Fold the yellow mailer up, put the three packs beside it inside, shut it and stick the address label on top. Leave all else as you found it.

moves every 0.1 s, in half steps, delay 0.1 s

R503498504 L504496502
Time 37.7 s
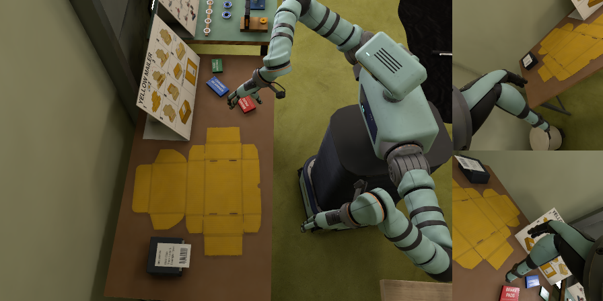C565 R503773426500600500401500488081t513490603i518589604m503590605e549737500 L552770320500600500599500512080t513510603i518411604m503410605e629766291

R504490502 L504490502
R505474503499500502500e511472497 L505476503499500502500e508474502
R507458504e521450495 L507458504e516450504
R510444503e522442493 L512446504e517436507
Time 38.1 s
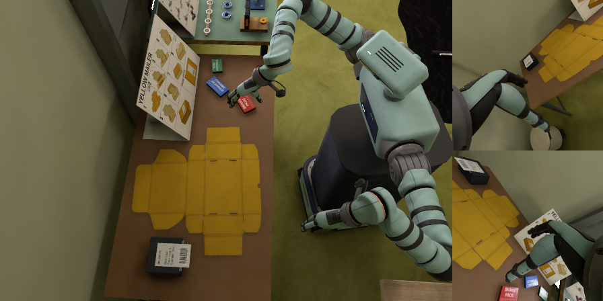C565 R503768426499600500401499488081t513490603i518589604m503590605e552730500 L553765320500600500599500512080t513510603i518411604m503410605e631760292

R507446504e519448490 L509446505e514434508
R501458503e514456491 L501456503e515440506
R496464503e511460492 L497462501e513444505
R497462501e511456492 L497460501e515442506
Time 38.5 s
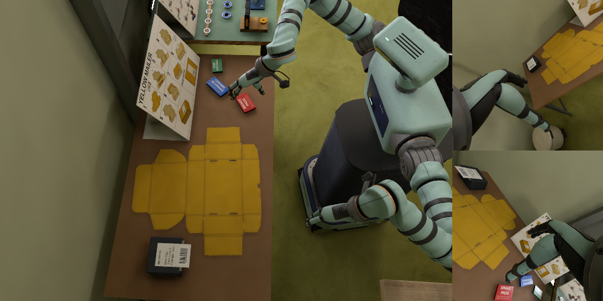C565 R504757426500600500401500488081t513490603i518589604m503590605e556719499 L553755320500600500599500512080t513510603i518411604m503410605e634747293

R499460502e512456491 L501458503e517438507
R503460504e511458492 L503460504e514440508
R503466504e509462491 L503466504e512442507
R498478504500500500500e507464492 L499474502500500500500e513444505
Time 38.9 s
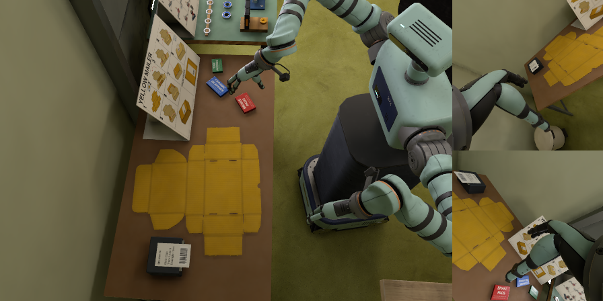C565 R504749426500600500401500488081t513490603i518589604m503590605e559709497 L553747321500600500599500512080t513510603i518411604m503410605e637734295

R496492503e502480492 Le507466504
hold
L499498502
hold
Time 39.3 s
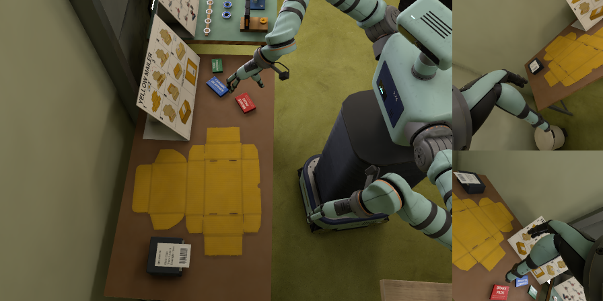C565 R503749426500600500401500488081t513490603i518589604m503590605e559707497 L552746320500600500599500512080t513510603i518411604m503410605e638729295

hold
R505494503500500500500
B500506498
B501516494
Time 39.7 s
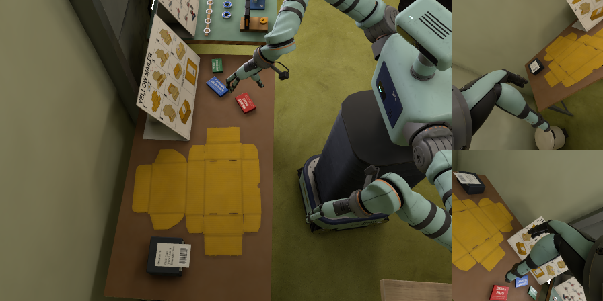C565 R503749426500600500401500489081t513490603i518589604m503590605e559707496 L552745320500600500599500511080t513510603i518411604m503410605e638730294

B503528489
B504539485
B504549482
B505555480
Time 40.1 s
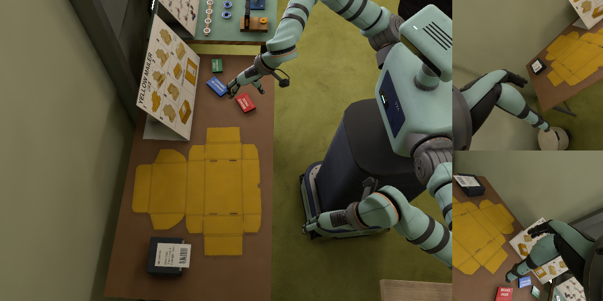C565 R503749415500600500400500493081t513490603i518589604m503590605e563707482 L548745308500600500600500507080t513510603i518411604m503410605e633730278

B506560478
B506562477
B506561477
B506557478
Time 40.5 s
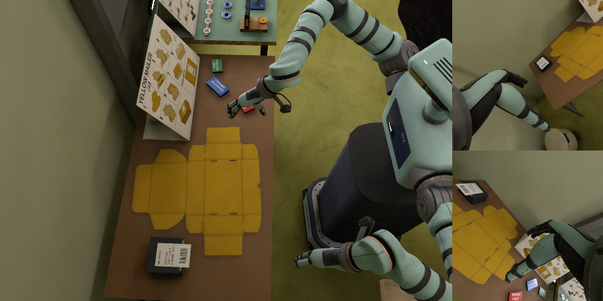C565 R503749397500600500400500500081t513490603i518589604m503590605e567707461 L540746286500600500600500500080t513510603i518411604m503410605e622729252

B505552480
B504544484
L505494508 B503534488
B502523492
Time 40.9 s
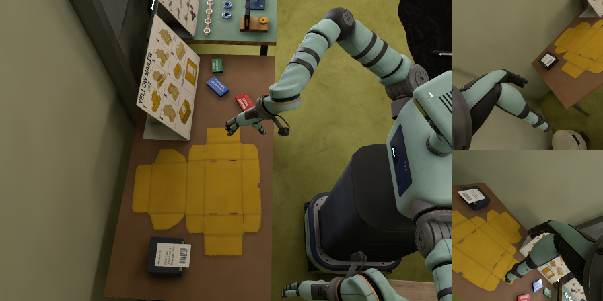C565 R502749384500600501400500505081t513490603i518589604m503590605e569707446 L533746271500600500600500495080t513510603i518411604m503410605e613729233

B501510496
hold
hold
hold
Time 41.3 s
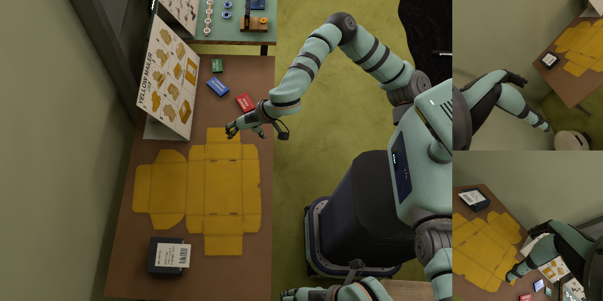C565 R502749384500600500400500506081t513490603i518589604m503590605e569707444 L532745272500600500600500494080t513510603i518411604m503410605e612729231

hold
hold
hold
hold
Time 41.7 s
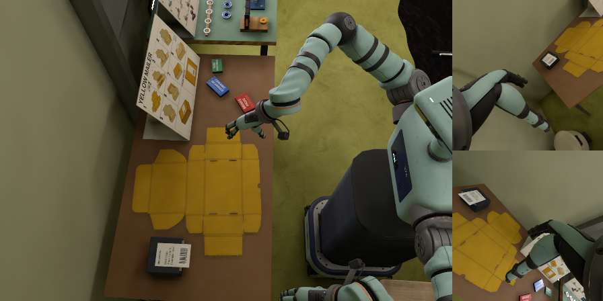C565 R501749382500600500400500506081t513490603i518589604m503590605e569707443 L532746270500600500600500494080t513510603i518411604m503410605e612730231

hold
hold
E499501
E489514
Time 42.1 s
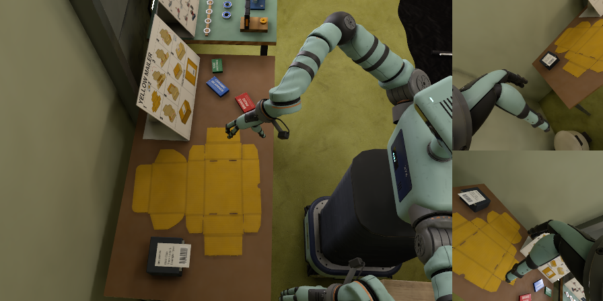C565 R502749383500600500400500506081t513490603i518589604m503590605e569707443 L532746271500600500600500494080t513510603i518411604m503410605e612730231

E468541
E444572
E428592
E429591
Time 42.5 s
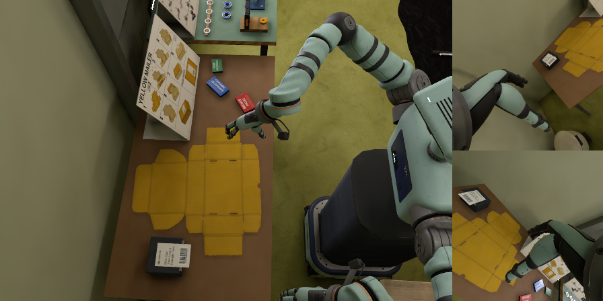C565 R502749383500600500400500506081t513490603i518589604m503590605e569707443 L532746271500600500600500494080t513510603i518411604m503410605e612730231

E446569
hold
hold
hold
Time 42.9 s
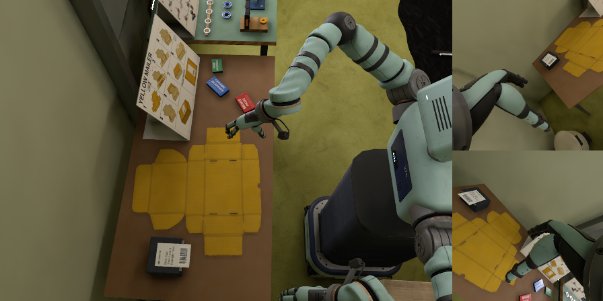C565 R502749383500600500400500506081t513490603i518589604m503590605e569707443 L532746271500600500600500494080t513510603i518411604m503410605e612730231

hold
hold
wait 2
R502498500
R504502494494500498500
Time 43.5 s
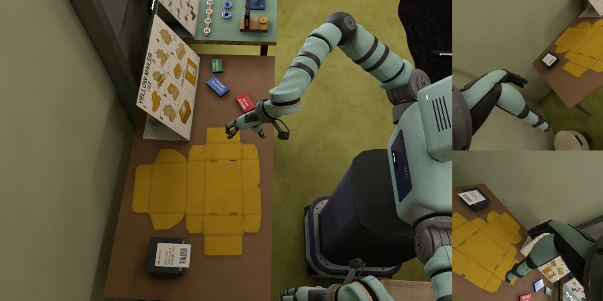C565 R501749383500600500400500506081t513490603i518589604m503590605e569707443 L532746271500600500600500494080t513510603i518411604m503410605e612730231

R503508484486498497500
R504516470478496493500e490514499
R505520456467496490500e488518499
R509522441455498487500e482530503
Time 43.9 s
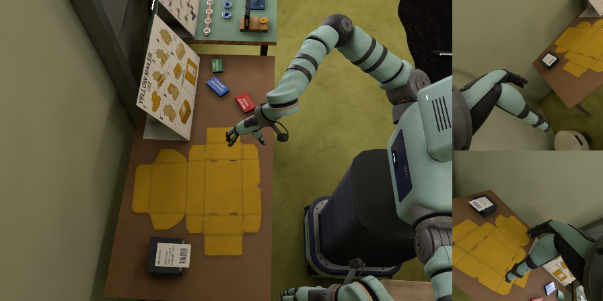C565 R502753375506598484400506503081t513490603i518589604m503590605e567710443 L532746271500600500600500494080t513510603i518411604m503410605e612730231

R510520429443500481500e482534505
R511512419430502476500e478544505
R515494411416510469500e477554509
R519462411401522454500e481556515
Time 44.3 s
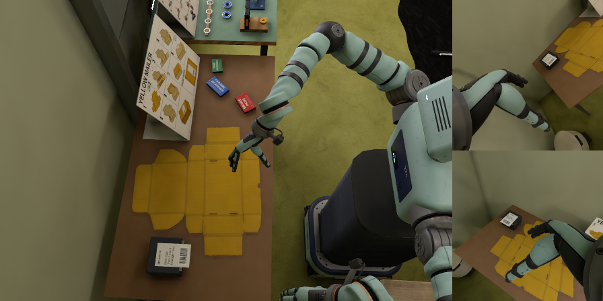C565 R505755355521575437403525499081t513490603i518589604m503590605e563719444 L532746271500600500600500494080t513510603i518411604m503410605e612730231

R521424419390530436500e483556515
R511392441381536419500e483560515
R490374475374538403500e487564519
R463374514371538391500
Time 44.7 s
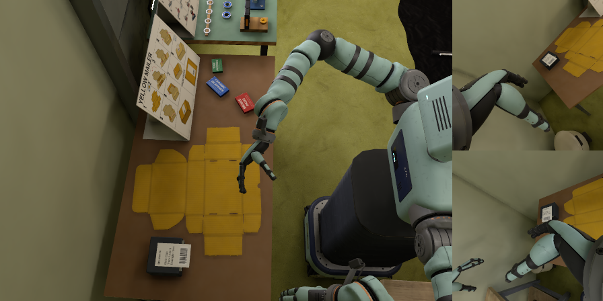C565 R506731341516486402431569479081t513490603i518589604m503590605e560730448 L532746271500600500600500494080t513510603i518411604m503410605e612730231

R435384556367536380500
R415412595364532372500
R401452628362528368500
R398500646362526366500
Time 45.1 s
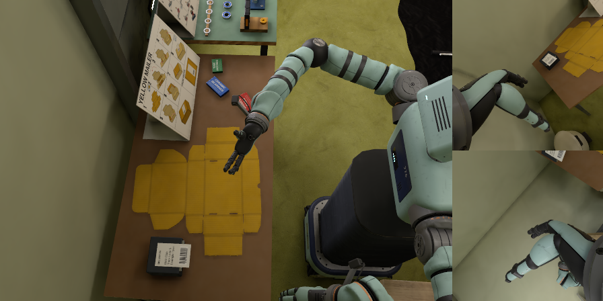C565 R485710361443428461488554417081t513490603i518589604m503590605e559745452 L532746271500600500600500494080t513510603i518411604m503410605e612730231

R407548654360522368500
R425590649360522372500
R448622635364524376500
R477638616371524381500
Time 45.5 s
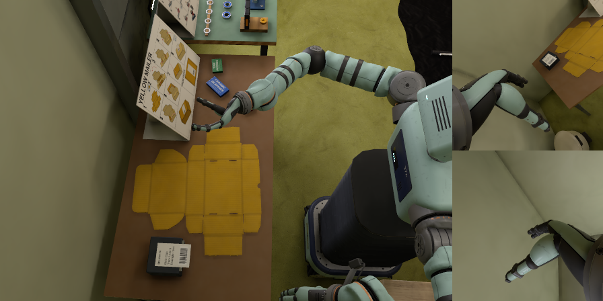C565 R466731395402508518480462409081t513490603i518589604m503590605e562761457 L532746271500600500600500494080t513510603i518411604m503410605e612730231

R504648596383528389500
R523652585410538399500
R535646578443542411500e519542509
R542632572467540422500e516536505
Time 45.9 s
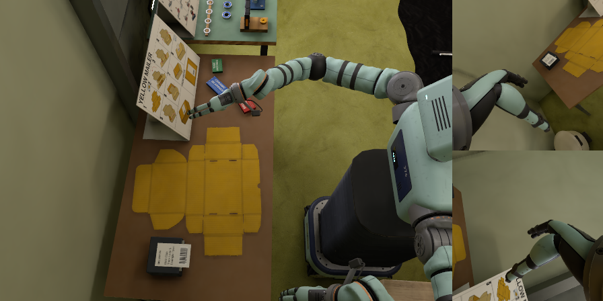C565 R471767414443582507424450458081t513490603i518589604m503590605e567773461 L532746271500600500600500494080t513510603i518411604m503410605e612730231

R550616563480534431500e514530503
R555598555486530439500e512528501
R555580547489528449500e510524501
R550564539493522456500e510520499
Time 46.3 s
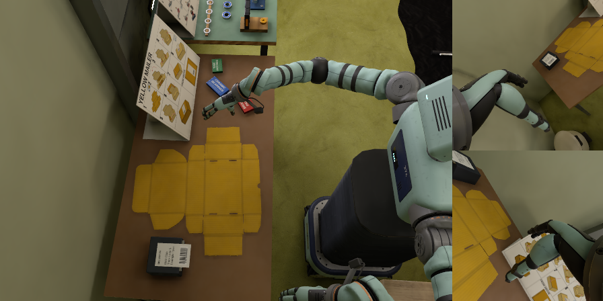C565 R483791426486599503402487483081t513490603i518589604m503590605e571780462 L532746271500600500600500494080t513510603i518411604m503410605e612730231

R546550531496518464500e506514498
R538536526498514472500e506510500
R529526518499508478500e502508498
R519514511499506486500e500504498
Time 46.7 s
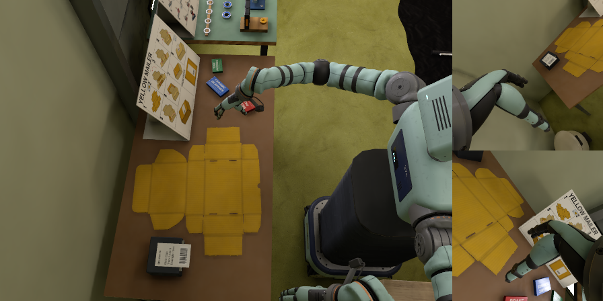C565 R492800431509600500401509494081t513490603i518589604m503590605e573783462 L532746271500600500600500494080t513510603i518411604m503410605e612730231

R508504506e498502498
hold
hold
hold
hold
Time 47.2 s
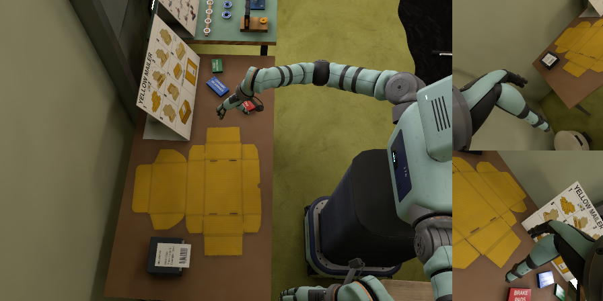C565 R493801432511599500401511495081t513490603i518589604m503590605e573783462 L532746271500600500600500494080t513510603i518411604m503410605e612730231

R504496502
R504494502
R504494502
hold
hold
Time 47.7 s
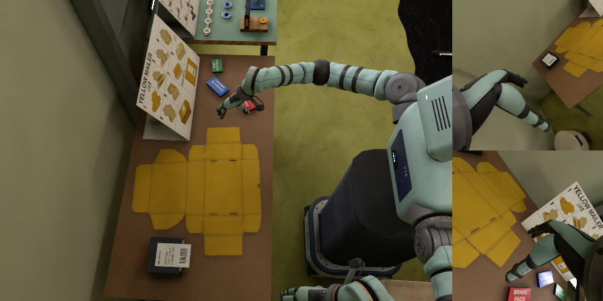C565 R493801432511599501401511495081t513490603i518589604m503590605e573783463 L532746271500600500600500494080t513510603i518411604m503410605e612730231

hold
L500498492502498502500
L488504475504496504500
L477512453508492506500e493540488
L464526436514486507500e483566485
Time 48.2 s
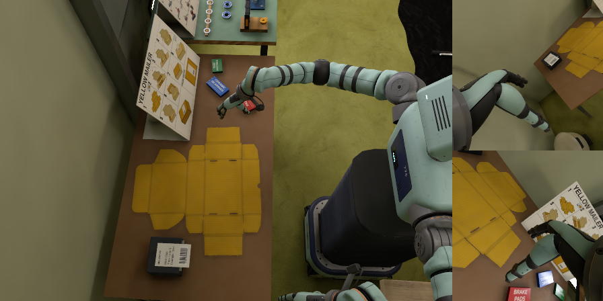C565 R493801432511599500401511495081t513490603i518589604m503590605e573783463 L529747265498600504600502498080t513510603i518411604m503410605e611735229

L450548429517486509500e471590488
Re500502498 L436576432516486505500e458608496
L423604452516488501500e439620512
L409626491514494497500e418626533
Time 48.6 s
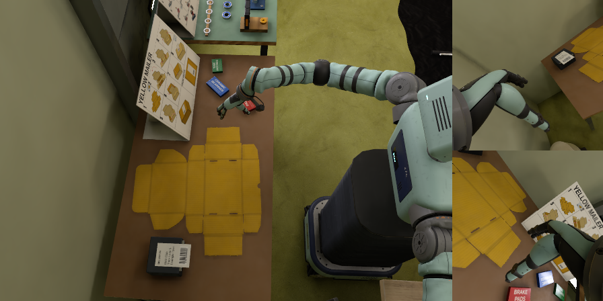C565 R493800432511599501401511495081t513490603i518589604m503590605e573783463 L514764251494598517600505508080t513510603i518411604m503410605e602758229

L400640538510502491500e401618556
L397640588503512488500e389604581
L402628634495520488500e388586601
L414606667487526491500e393564615
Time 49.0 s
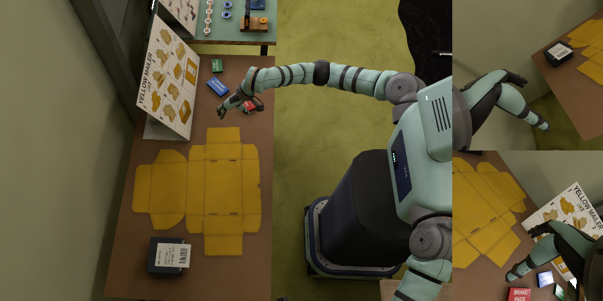C565 R493801432511599501401511495081t513490603i518589604m503590605e573783463 L492795268505598521600494500080t513510603i518411604m503410605e579781245

L433580682482530495500e405542622
L453556681480530499500e419524619
L470534664478528501500e436510608
L484518633480524503500e453502591
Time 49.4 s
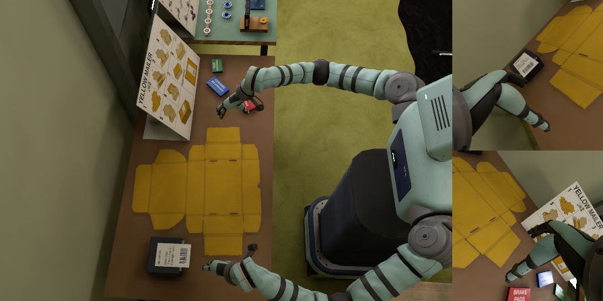C565 R493801432511599501401511495081t513490603i518589604m503590605e573783463 L480810306512599505597489479080t513510603i518411604m503410605e561786270

L492506595486518503500e470498566
L497502552492510502500
L501500518498504502500
hold
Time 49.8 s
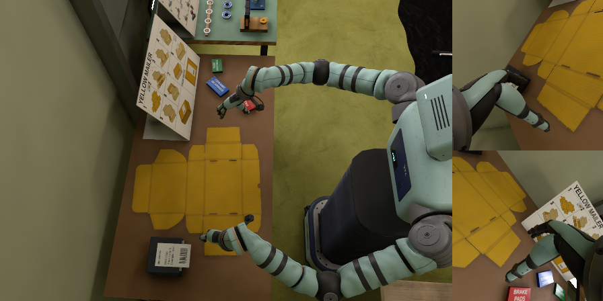C565 R493801432511599500401511495081t513490603i518589604m503590605e573783463 L478811319511599496595488471080t513510603i518411604m503410605e557786279

hold
hold
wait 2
L504494498
hold
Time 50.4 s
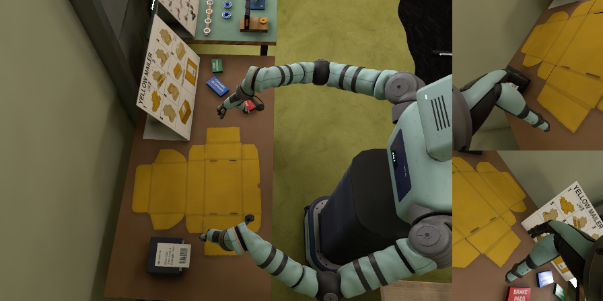C565 R493801432511599500401511495081t513490603i518589604m503590605e573783463 L478811319511599497595489471080t513510603i518411604m503410605e557786279

L504494498
hold
hold
hold
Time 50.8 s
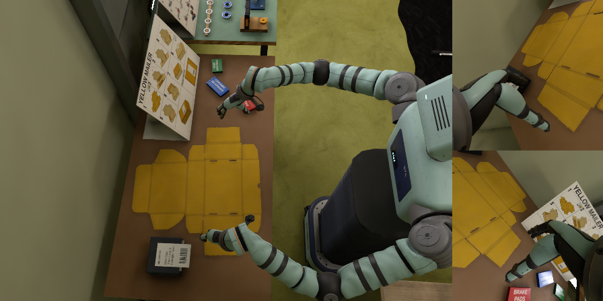C565 R493801432511599500401511495081t513490603i518589604m503590605e573783463 L478811319511599497595489471080t513510603i518411604m503410605e557786279

R476532499 L488530501
R448566499 L472564502
R438578500 L464574500
R440580500 L466568500
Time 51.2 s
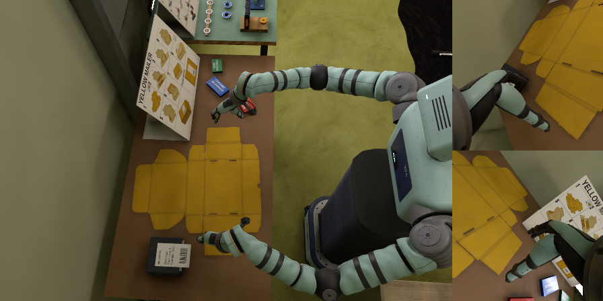C565 R484813432512599500401512495081t513490603i518589604m503590605e569785456 L473822319512599497595488471080t513510603i518411604m503410605e556787283

R442578499 L484540501
R446570501 L500510500
R470540500 L504498498
R494510500
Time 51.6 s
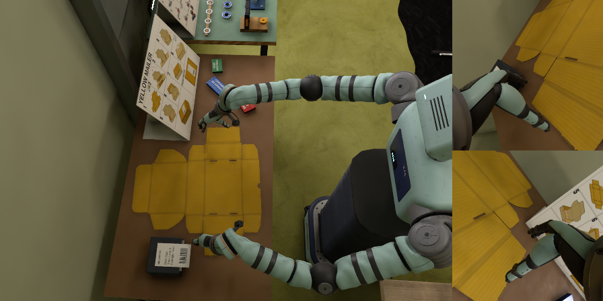C565 R472827433512599500401512495081t513490603i518589604m503590605e563783445 L470828319511599497595488471080t513510603i518411604m503410605e556788286

hold
hold
R504524500 L504524502
R504550500 L504550500
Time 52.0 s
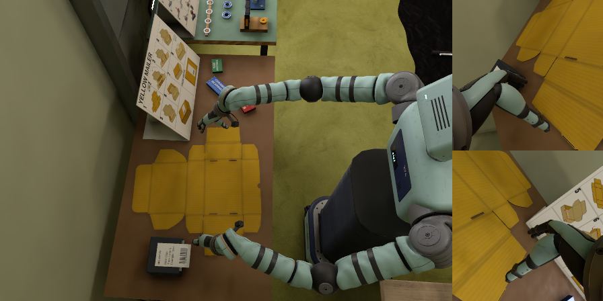C565 R472830433511599500401511495081t513490603i518589604m503590605e564784445 L470830319511599497595489471080t513510603i518411604m503410605e556788286

R504546500 L504548500
R504532498 L506532500
R504516500 L506514500
L504502500
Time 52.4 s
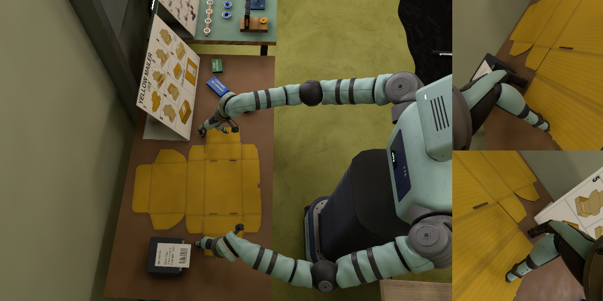C565 R472838433511599501401511495081t513490603i518589604m504590605e564786443 L471838319511599497595489471080t513510603i518411604m503410605e557791287

hold
R504502500
hold
L504498500
R512500499 L512498499
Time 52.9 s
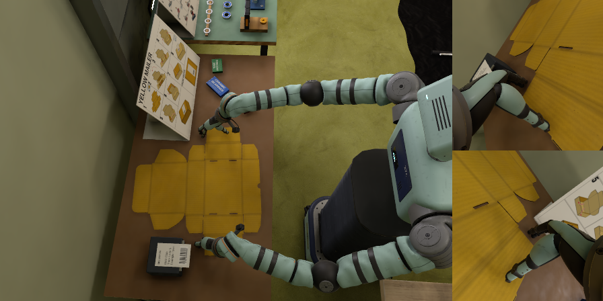C565 R472838433510599501401510495081t513490603i518589604m503590605e564787443 L471838319510599497595489471080t513510603i518411604m503410605e557791287

R526500500 L522498501
R542500500m500497501 L534498500m500503501
R554500499 L544498497
R560500498m500495502 L546498499
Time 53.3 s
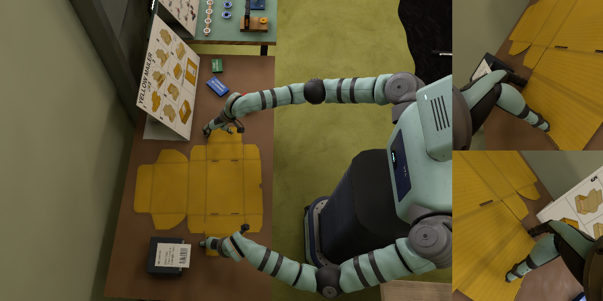C565 R480838432510600501401510495081t513490603i518590604m503592605e571793450 L477838319510599497595489471080t513510603i518410604m503409605e562796282

R562500498500498496500 L546498499m501503501
R560500498m501495501 L546498499
R560500498 L544500497
R560502498 L544500497
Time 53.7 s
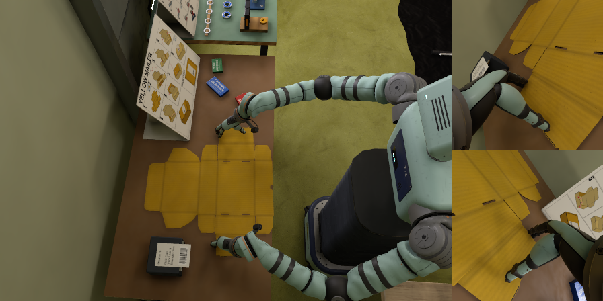C565 R493838432510600501401510494081t513490603i518590604m504590605e581799458 L487838319510599497595490471080t513510603i518410604m504410606e568801276

R558502499m500496501 L546500499i500501500m500502500
R558500499i500499500 L546500499
R560500498 L544500497
R560502498 L544498499m500501500
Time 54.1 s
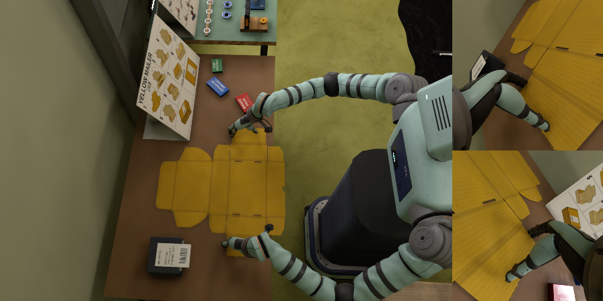C565 R505838432510600501401510494081t513490603i518589604m504589606e590803464 L496838319510599497595490471080t513510603i518411604m504411605e574804271

R558502497 L542498500
R554502497 L536500498
R548502499 L528500498
R536502500 L522498501
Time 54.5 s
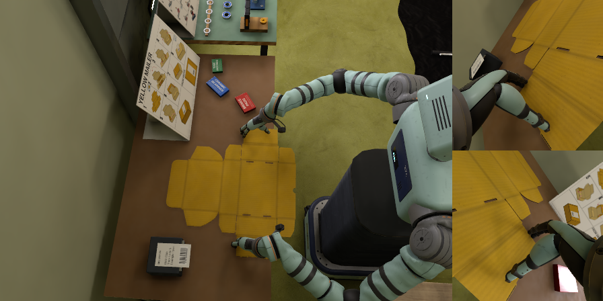C565 R516838431510600501401510494081t513489603i518589604m504590605e599805468 L504838318510599497595489471080t513510603i518411604m504410605e579807268

R524498499 L514496501
R508480500 L502478500
R494460502m500497500 L492458500
R492448500m500501499 L490448501m500499500
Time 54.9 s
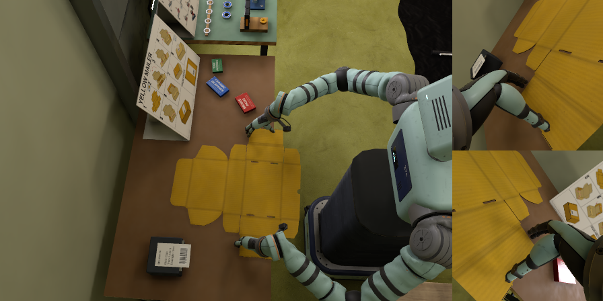C565 R518834431511599501401511494081t513489603i518589604m504586606e598803470 L504834318511599497595489471080t513510603i518411604m504412605e578805267

R496448500m500503499 L494448500
R498466500 L500466500
L502486500
R502496500
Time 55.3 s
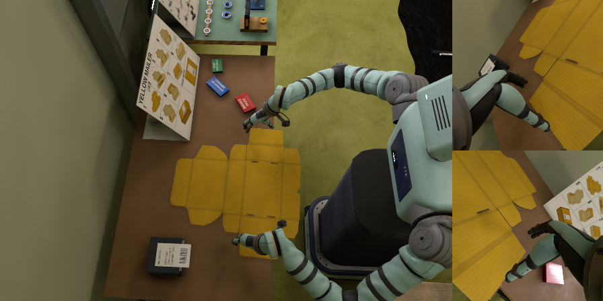C565 R517827431511599501401511494081t513489603i518589604m504589605e596800471 L504827319511599497595489471080t513510603i518411604m504411605e575802267

hold
R500496500500502498500t500502501i500493501m500497500 L506498506500500502500
R488490499497510488500t500508501i500487501m500491500 L524496539500500508500
R474486500497520478500t500512501i500485501m500488500 L542492572503498512500
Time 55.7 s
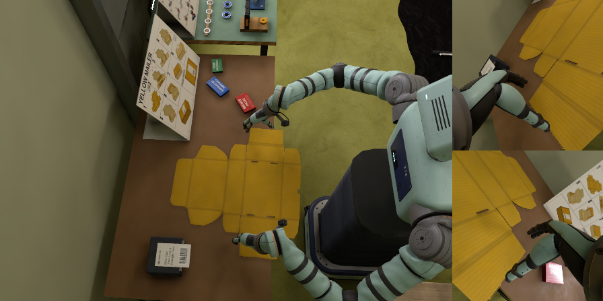C565 R516826431516599499401516497080t513491604i518582605m504585605e593799470 L506827322508600497595491471080t513510603i518411604m504411605e575804268

R468484500496524474500t500512501i500487500m500488500 L549490585505498514500
R468482500496524474500i500494500m500488500 L551492589505498516500
R468482500496522474500t500505499i500495500m500495500 L551492589505498516500
R470482500494522474500t500503498m500495500 L551490589505498516500
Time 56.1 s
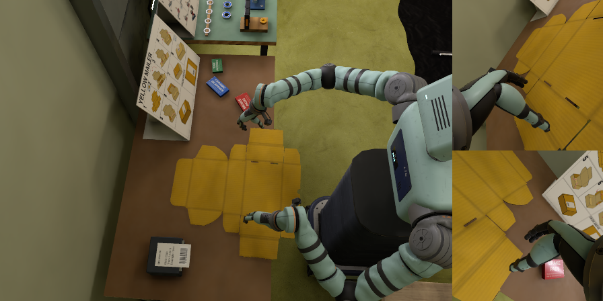C565 R509824431535593492408536514054t513504605i518570605m504571605e580792464 L516825342497600500596503473080t513510603i518411604m504411605e577810278

R472484500496524474500t500504499i500499500m500499500 L551492587505498516500
R472486498496524474500t500505500i500494500m500495500 L549494587505498516500
R474488498495524478500t500501500i500499500m500498500 L545502589505498516500
R478492497493524482500t500504500i500498500 L539512590505496516500
